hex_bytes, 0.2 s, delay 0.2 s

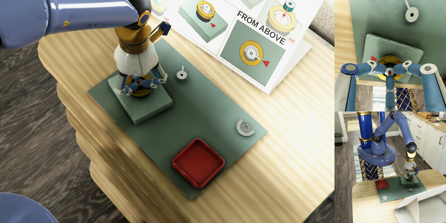R -68 877 564, 0 100 0, 31 0 -95, 16, tips 0 -18 132, 13 8 133, -13 7 133. Base. Camera 933, 0 87 49, 100 0 0

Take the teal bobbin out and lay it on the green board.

7F8806761800800800FFC800800800800800800800800800800800800
